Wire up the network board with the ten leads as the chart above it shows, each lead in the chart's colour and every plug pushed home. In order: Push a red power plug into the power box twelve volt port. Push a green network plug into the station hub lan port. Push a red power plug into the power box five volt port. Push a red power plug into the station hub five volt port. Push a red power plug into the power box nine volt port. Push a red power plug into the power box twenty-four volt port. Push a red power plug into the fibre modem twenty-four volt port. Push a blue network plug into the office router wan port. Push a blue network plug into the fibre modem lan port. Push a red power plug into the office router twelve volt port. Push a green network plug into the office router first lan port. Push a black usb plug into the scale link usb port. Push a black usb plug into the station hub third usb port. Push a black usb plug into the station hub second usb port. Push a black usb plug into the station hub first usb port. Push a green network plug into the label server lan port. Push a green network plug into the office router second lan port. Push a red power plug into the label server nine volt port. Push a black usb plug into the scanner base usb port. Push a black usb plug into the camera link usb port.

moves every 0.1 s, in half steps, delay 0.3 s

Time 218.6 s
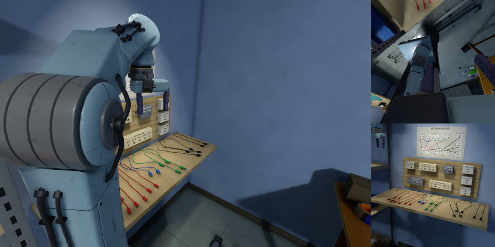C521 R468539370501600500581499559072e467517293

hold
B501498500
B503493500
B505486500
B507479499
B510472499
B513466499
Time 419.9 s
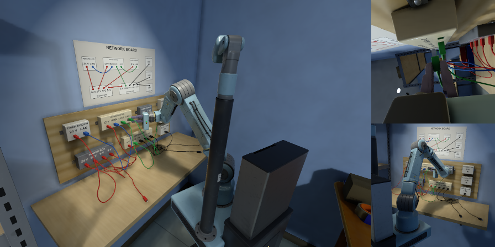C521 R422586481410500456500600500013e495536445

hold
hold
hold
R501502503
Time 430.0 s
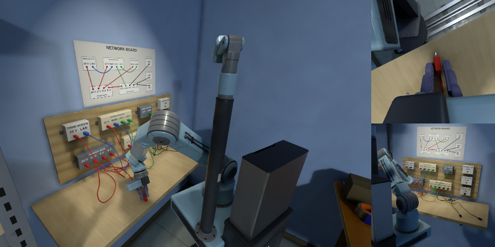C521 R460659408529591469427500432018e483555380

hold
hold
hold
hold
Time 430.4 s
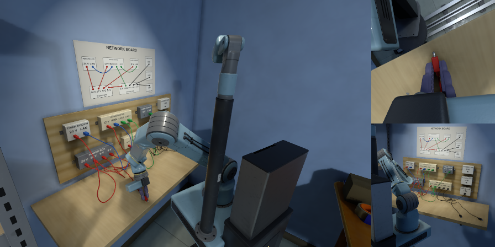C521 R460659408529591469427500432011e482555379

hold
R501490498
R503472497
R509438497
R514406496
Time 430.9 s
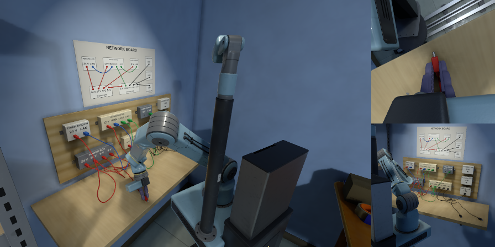C521 R460659408529591469427500432011e483554379

R516386501500498500500
R518380510498490499500e582432525
R518388521498470499500e569448527
R517402531501450498500
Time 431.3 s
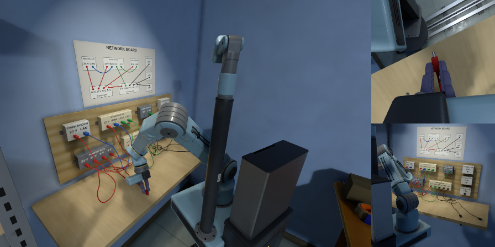C521 R462643407529591470427500432011e497541383

R514418540501436498500
R513430551501430498500
R510438558500426500500
R508446564500426500500
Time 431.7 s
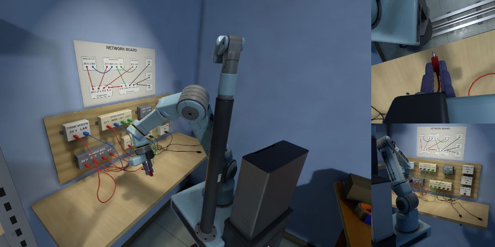C521 R466620412536591478448500415011e510530392

R506452570501426498500
R503456573503426499500
R500462576502426501500
R499468580500426500500
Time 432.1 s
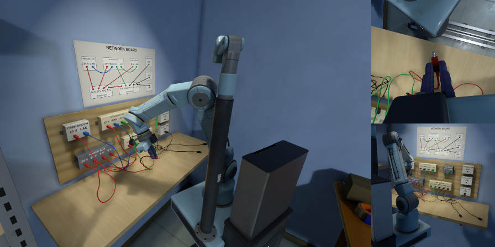C521 R468606425542591500501499400011e517525402

R494472580500428500500
R490476581502428501500
R489478583502426501500
R487482584502426501500
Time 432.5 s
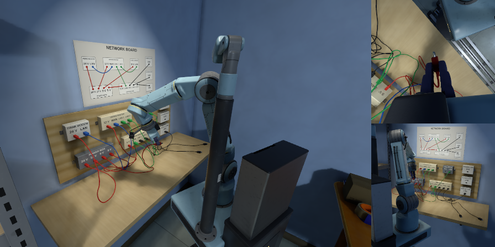C521 R468598442536591522553500415011e523521410

R483484583502426501500
R479488582500426500500
R477490581500426500500
R473490580501426503500
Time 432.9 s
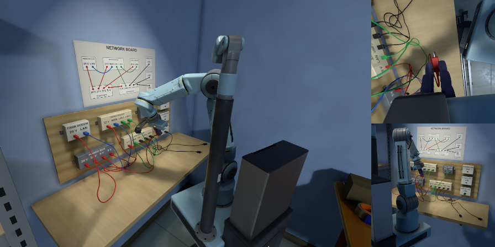C521 R465594460519590538590500456011e529519417

R472492573501430503500
R471496568501434503500
R471498562501440503500
R469498555501444503500
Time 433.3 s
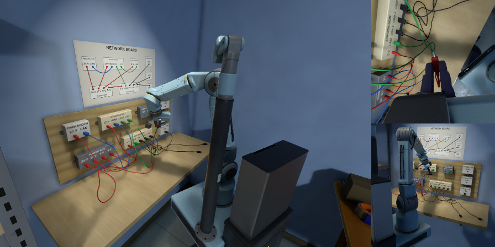C521 R460591478496590542600500510011e532519422

R468498551501448503500
R464498551502450501500
R462500551500450500500
R458504549499456502500
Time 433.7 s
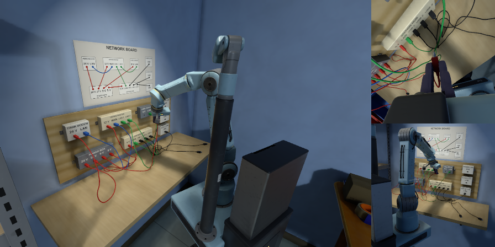C521 R454591491478590537585500552011e527520425

R454504548499466502500
R457504540501476503500
R465504528501486503500
R477502518500494500500
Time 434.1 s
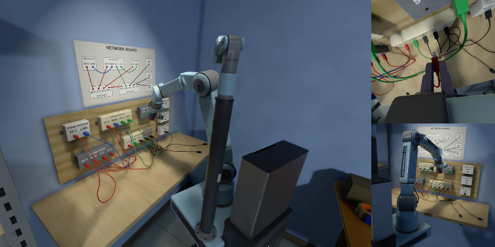C521 R446591502467590527563500577011e517523433

R485502508
hold
R499500502
hold
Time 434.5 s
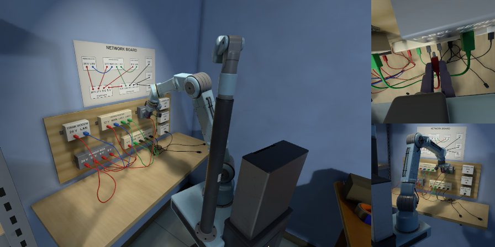C521 R439591507464590524556500583011e511526437

hold
hold
hold
hold
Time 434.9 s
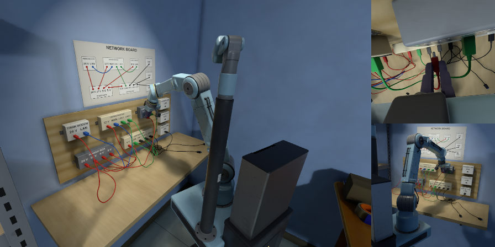C521 R438592508464590524556500583011e511526437

hold
hold
hold
hold
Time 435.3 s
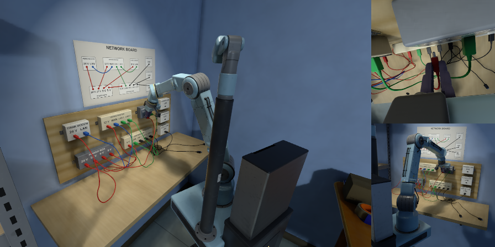C521 R438592508464590524556500583011e511526437

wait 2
R501498503
R502496507
R503496509497498501500
R503496509
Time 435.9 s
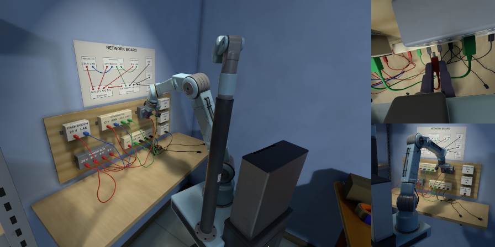C521 R438592508464590524556500583011e511526437

R501496509
R497496508
R496498507
R494500506
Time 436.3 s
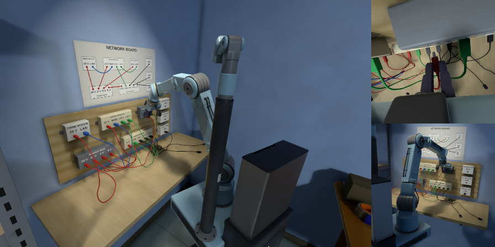C521 R439591510464590523555501584011e511526438

R492500506
R492500506
R492500506
R492498506
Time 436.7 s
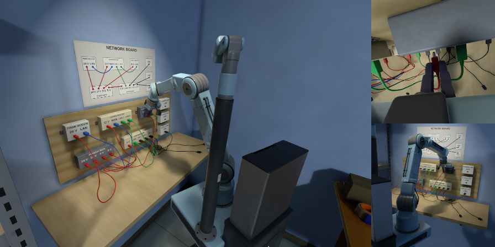C521 R438590511464590523555501584011e509527439

R491498508
R489500509
R487500508
R486500510
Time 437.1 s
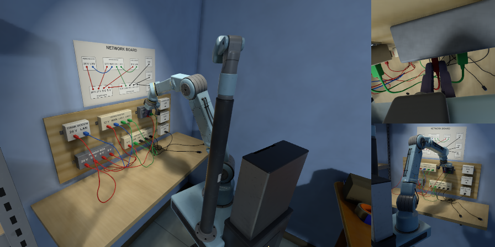C521 R437590512464591522555501583011e508528440

R484500511
R484500511
R489500507
R494500504
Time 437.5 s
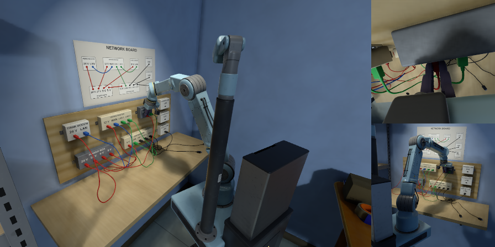C521 R435590513465591522555501583011e506529441

R497500501
R500500500
R503500499
hold
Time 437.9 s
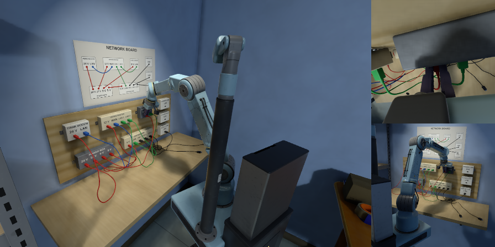C521 R435590513465591522555501583011e507528441

hold
R500498500500500500510
R500498500500500500508
R500498500
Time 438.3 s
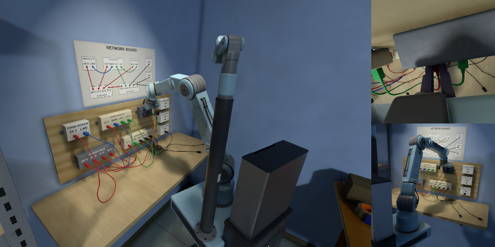C521 R435590513464590523555501584011e507528441

R501498498
R506492494
R516484489498502499500
R543472479498512499500
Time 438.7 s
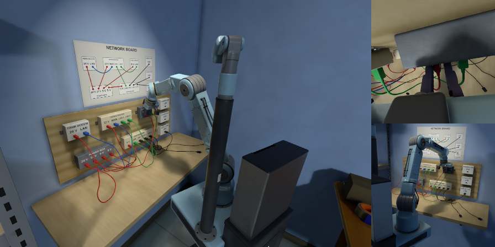C521 R435590513464590523555501584019e507528441

R569466470501524498500
R586470470501540498500
R594482479498554499506e568474455
R597494488498562499500
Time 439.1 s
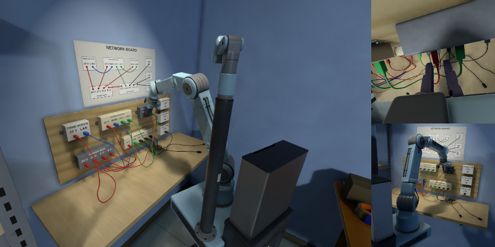C521 R442586509465591525560501580019e516524435

R596500492501564498500
R597506499501564498500
R599510501499564497500
R597516507499564497500
